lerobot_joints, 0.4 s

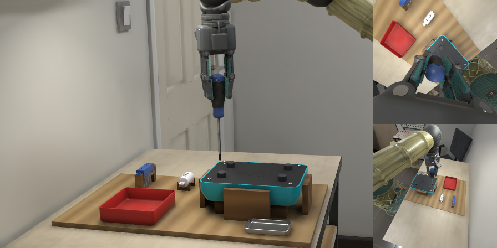R joints 127 26 75 98 -57 -88 -47, 678 12 1129, 0 0 -100, -92 -40 0, 31. Torso joints 526. Base. Camera 394 1362 1339, 25 -95 -20, -97 -25 -4
{"j1.pos": 126.9, "j2.pos": 26.1, "j3.pos": 74.7, "j4.pos": 98.1, "j5.pos": -57.0, "j6.pos": -88.1, "j7.pos": -46.7, "grip.pos": 28, "t1.pos": 525.5, "forward.pos": 0.0, "left.pos": 0.0, "turn_left.pos": 0.0}

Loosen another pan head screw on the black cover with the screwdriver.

{"j1.pos": 133.2, "j2.pos": 21.7, "j3.pos": 66.5, "j4.pos": 96.5, "j5.pos": -50.7, "j6.pos": -82.3, "j7.pos": -0.2, "grip.pos": 0, "t1.pos": 525.3, "forward.pos": 0.0, "left.pos": 0.0, "turn_left.pos": 0.0}
